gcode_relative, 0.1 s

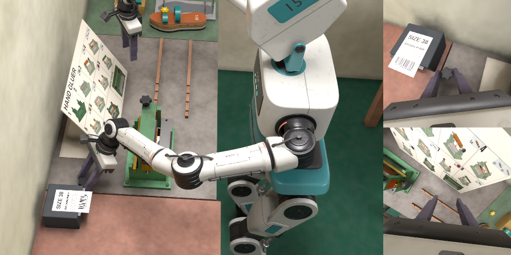R 560 -286 210, 0 0 -100, 44 -90 0, 60. L 684 152 26, 44 22 -87, 45 -89 0, 43. Base. Camera 407 1136 1616, -4 -61 -79, -100 -1 5

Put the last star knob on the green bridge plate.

T2 G91 G1 X0.0 Y0.0 Z0.0 A0.0 B0.0 C0.0 S3.2
